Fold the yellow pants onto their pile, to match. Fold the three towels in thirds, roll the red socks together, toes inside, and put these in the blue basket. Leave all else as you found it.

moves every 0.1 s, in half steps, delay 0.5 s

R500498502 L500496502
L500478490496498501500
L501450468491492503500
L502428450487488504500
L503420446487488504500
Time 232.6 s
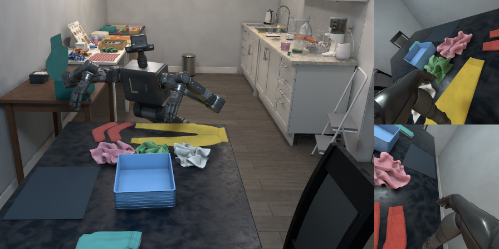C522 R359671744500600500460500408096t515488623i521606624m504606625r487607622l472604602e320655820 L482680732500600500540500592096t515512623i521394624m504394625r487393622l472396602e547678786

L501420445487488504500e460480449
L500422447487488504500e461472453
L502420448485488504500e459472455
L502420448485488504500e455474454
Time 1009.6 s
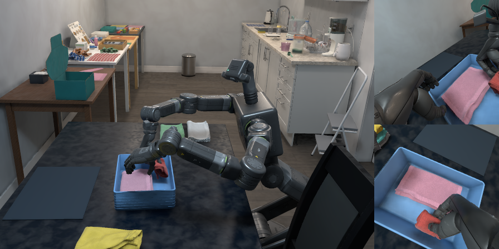C522 R469694618557578475418557491009t518528626i521552626m504552626r488547621l472549609e505650700 L459675567490595529596517476052t515486624i521420625m504420625r487420621l472418609e559661542

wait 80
R512510504
R521522505e492504513
R525530506
R523526506500500500500
R515522505
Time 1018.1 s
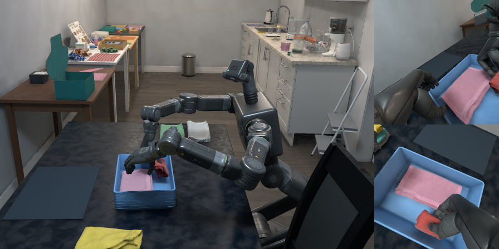C522 R469694618557578475418557491009t518528626i521552626m504552626r488547621l472549609e505649700 L459675567490595529596517476052t515486624i521420625m504420625r487420621l472418609e559661542

R508520503
R504518503
R502518502
R498514502
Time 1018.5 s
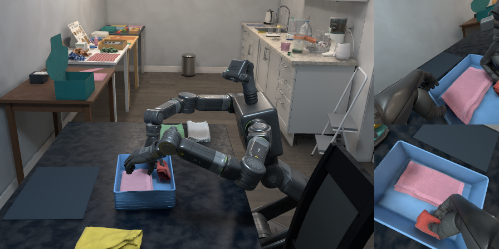C522 R473699618557578475418557491009t518528626i521552626m504552626r488547621l472549609e503650704 L459675567490595529596517476052t515486624i521420625m504420625r487420621l472418609e559661542

R494512501
R494512501
R494512501
R494510501
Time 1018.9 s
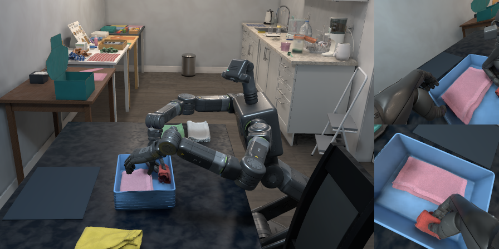C522 R474703619557578475418557491009t518528626i521552626m504552626r488547621l472549609e503653705 L459675567490595529596517476052t515486624i521420625m504420625r487420621l472418609e559661542

R494508501
R494508501
R494508501
hold
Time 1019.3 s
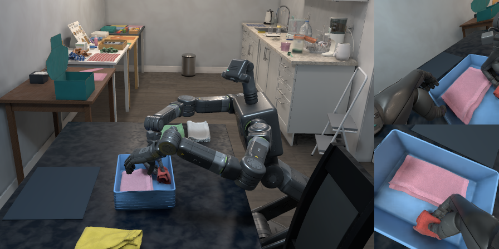C522 R473706619558578475419557491009t518528626i521552626m504552626r488547621l472549609e503655704 L459675567490595529596517476052t515486624i521420625m504420625r487420621l472418609e559661542

R500500502
hold
hold
hold
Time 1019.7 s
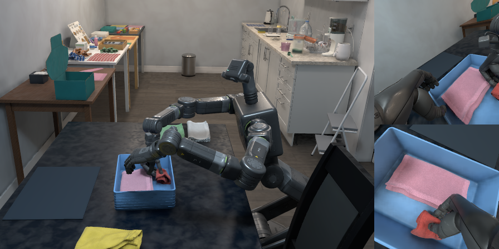C522 R471709618558578475419557491009t518528626i521552626m504552626r488547621l472549609e503656703 L459675567490595529596517476052t515486624i521420625m504420625r487420621l472418609e559661542

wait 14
R504496503501500504500t498519495i499490496m500496498r500501500l500501500
R504496503501500506500t498515496i500495498m500499498r500504500l500504500
R504494503499500508500t497508498i500505499m500506499r500511501l500508500
R503494505499500508500t497508499m501504499r500507500l501507500
R503494505498500510500t497503499i500509499m501509500r500510500l500510500
R506494501498500510500t497505499i500503499m501504500r500505500l500506500
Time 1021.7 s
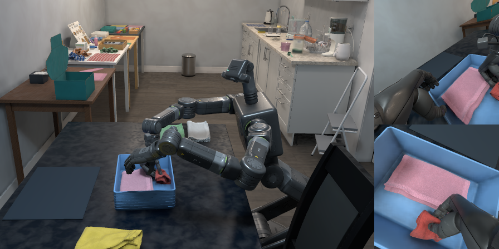C522 R470709618557578475418557491008t518528626i521552626m504552626r488547621l472549609e503657702 L459675567490595529596517476052t515486624i521420625m504420625r487420621l472418609e559661542

R504494503500500514500t497500498i500506498m500507499r500507500l500507500
R500492502499500518500t498501499i499502499m500503499r500503500
R500492502499500520500t498497499i499505499m500506499r500505500l500505500e496498512
R500494502497500520500t499496499m500505499r500504500l500505500e496504513
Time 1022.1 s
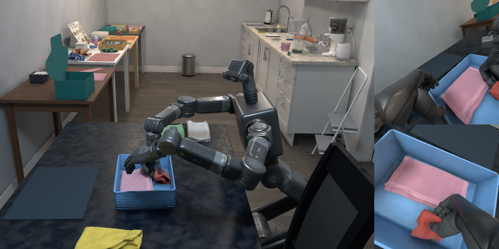C522 R470709618553581475415553491012t517531625i521559626m504558626r488556622l473556609e503656704 L459675567490595529596517476052t515486624i521420625m504420625r487420621l472418609e559661542

R500496502497500520500t500495500i500501501m500504500
R500492502497500518500t500495500i501501501m500501501r500504500l500504500e496502510
R500490500498500514500t501496500m500499501
R500488502498500510500t501497500i500502500m500500501r500503500l500503500
